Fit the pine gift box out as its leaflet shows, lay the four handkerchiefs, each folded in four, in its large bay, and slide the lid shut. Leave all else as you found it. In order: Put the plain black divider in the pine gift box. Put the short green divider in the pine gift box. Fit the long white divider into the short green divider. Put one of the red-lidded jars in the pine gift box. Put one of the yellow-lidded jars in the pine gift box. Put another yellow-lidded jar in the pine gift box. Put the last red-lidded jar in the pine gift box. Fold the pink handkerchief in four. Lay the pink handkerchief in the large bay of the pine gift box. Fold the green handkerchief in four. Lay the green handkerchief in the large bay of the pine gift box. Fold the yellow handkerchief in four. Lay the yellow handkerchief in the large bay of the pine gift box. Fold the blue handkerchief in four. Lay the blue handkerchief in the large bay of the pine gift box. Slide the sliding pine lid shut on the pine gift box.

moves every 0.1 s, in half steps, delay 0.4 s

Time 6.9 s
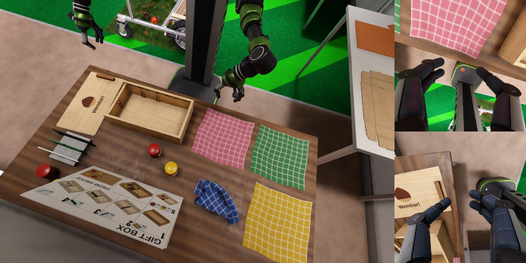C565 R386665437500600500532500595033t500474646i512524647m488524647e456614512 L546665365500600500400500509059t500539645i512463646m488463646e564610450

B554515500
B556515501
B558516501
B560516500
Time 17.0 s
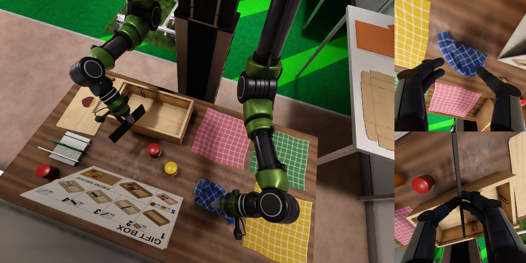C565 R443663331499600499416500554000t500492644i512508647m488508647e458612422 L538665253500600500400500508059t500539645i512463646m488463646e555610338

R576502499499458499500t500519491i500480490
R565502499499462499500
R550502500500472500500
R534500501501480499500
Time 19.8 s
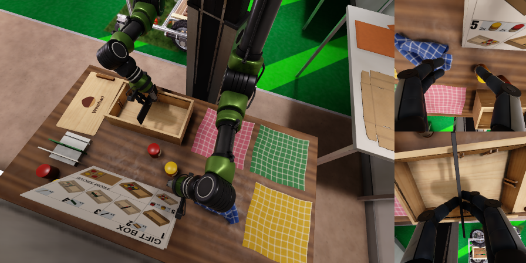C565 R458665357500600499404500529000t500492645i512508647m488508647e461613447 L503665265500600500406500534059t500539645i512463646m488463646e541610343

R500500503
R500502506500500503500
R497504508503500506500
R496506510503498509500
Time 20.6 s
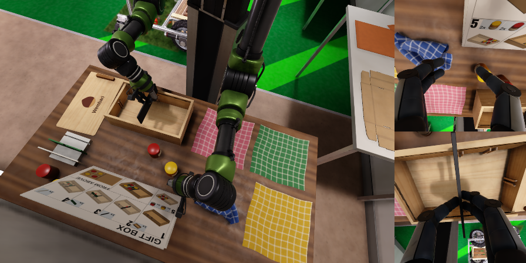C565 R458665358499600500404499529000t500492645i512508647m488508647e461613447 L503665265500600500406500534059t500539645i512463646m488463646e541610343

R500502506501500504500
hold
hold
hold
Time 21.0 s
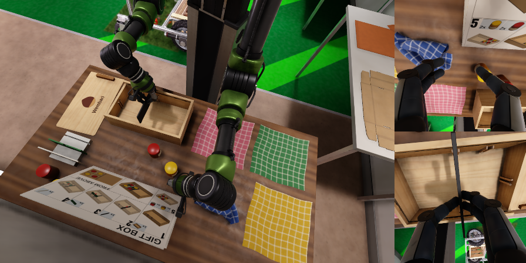C565 R457667359493600502404493528000t500492645i512508647m488508647e461613448 L503665265500600500406500534059t500539645i512463646m488463646e541610343

R499500501
R499502501
R499504501
R500506503
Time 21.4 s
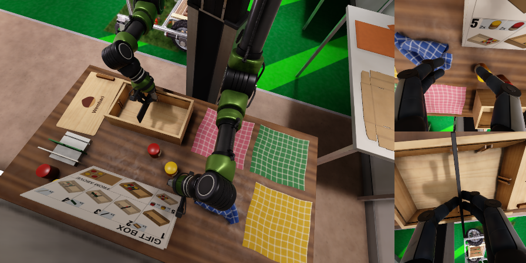C565 R457667360492600503404491528000t500492645i512508647m488508647e461613448 L503665265500600500406500534059t500539645i512463646m488463646e541610343

R500510503m500480489
R500512503
R500514503
R500514503
R500514503
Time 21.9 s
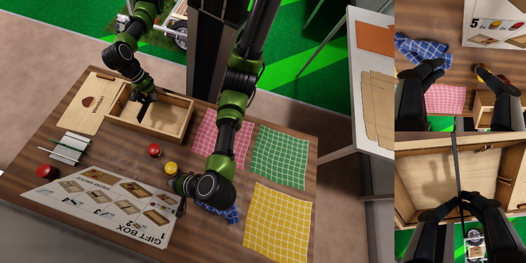C565 R457668360492600503404491528000t500492645i512508647m488508647e461613448 L503665265500600500406500534059t500539645i512463646m488463646e541610343

R501514501
R501514501
R501514501
R500514503
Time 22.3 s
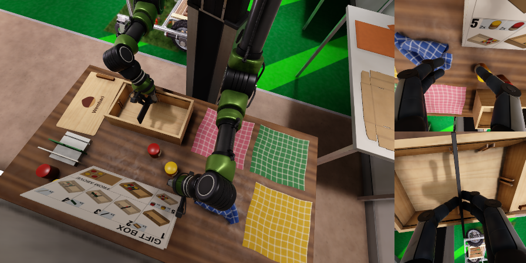C565 R456670360492600503404491528000t500492645i512508647m488507646e461613448 L503665265500600500406500534059t500539645i512463646m488463646e541610343

R500512503
R500512503
R500514503
R500514503
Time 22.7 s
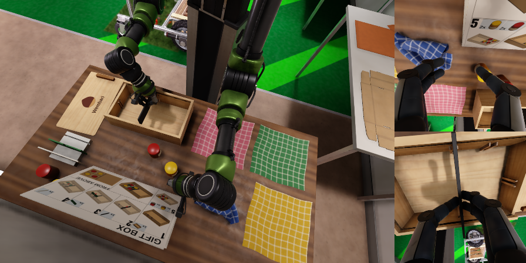C565 R457673360492600503404491528000t500492645i512508647m488507646e461613448 L503665265500600500406500534059t500539645i512463646m488463646e541610343

R500514503
R501514501
R501514501
R500512503
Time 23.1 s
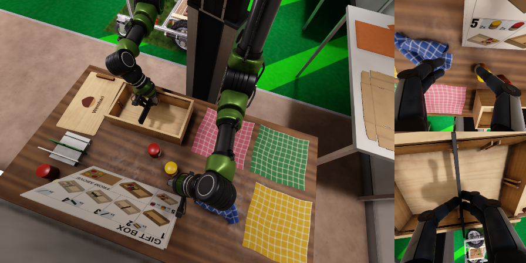C565 R457675360492600503404491528000t500492645i512508647m488507646e461613448 L503665265500600500406500534059t500539645i512463646m488463646e541610343

R500510503
R500508503
hold
hold
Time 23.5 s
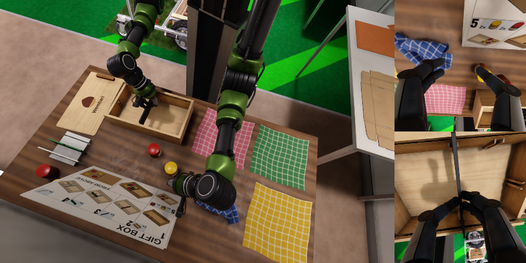C565 R457678360492600503404491528000t500492645i512508647m488507646e461613448 L503665265500600500406500534059t500539645i512463646m488463646e541610343

hold
hold
hold
hold
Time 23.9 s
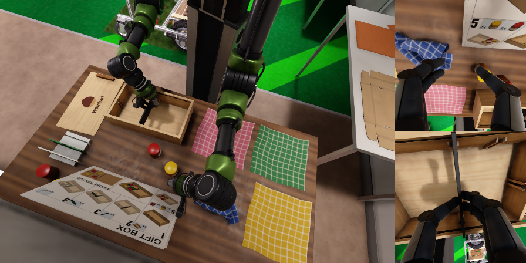C565 R457679360492600503404491528000t500492645i512508646m488507646e461613448 L503665265500600500406500534059t500539645i512463646m488463646e541610343

R500500503
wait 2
R500500503
R500502503
R500506503t500519491i500480489
R500510503
R500512503
R500512503
R500514503
R500514503
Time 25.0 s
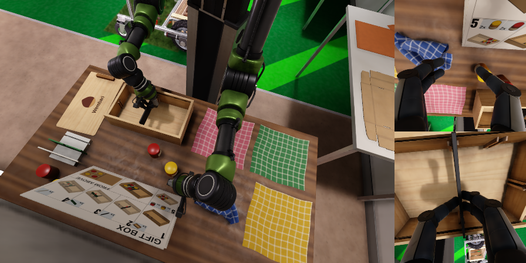C565 R457680360492600503404491528000t500492645i512508646m488507646e461613448 L503665265500600500406500534059t500539645i512463646m488463646e541610343

R500514503
R500512503499500499500
R500514503
R500514503
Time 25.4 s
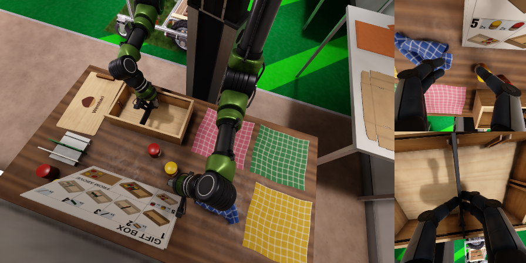C565 R457682360492600503404491528000t500491645i512507646m488507646e461613448 L503665265500600500406500534059t500539645i512463646m488463646e541610343

R501514501
R501512501
R501512501
R500510503
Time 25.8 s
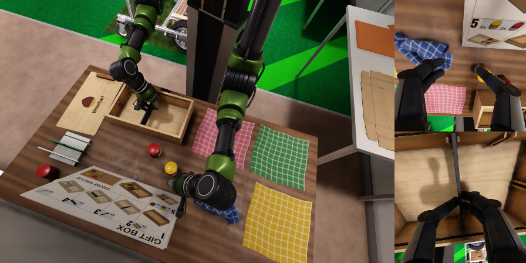C565 R457684360492600502404492528000t500491645i512507646m488507646e461613447 L503665265500600500406500534059t500539645i512463646m488463646e541610343

R500508503
R500506503
R501506501
R501506501
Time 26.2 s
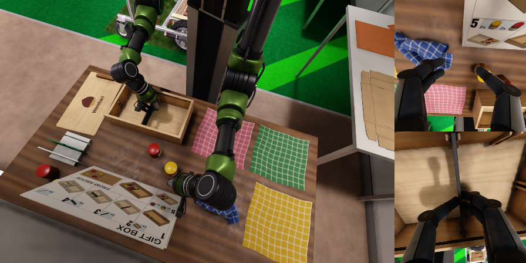C565 R457686360492600502404492528000t500491645i512507646m488507646e461613447 L503665265500600500406500534059t500539645i512463646m488463646e541610343

R501506501
R500506503
R500506503
R500506503
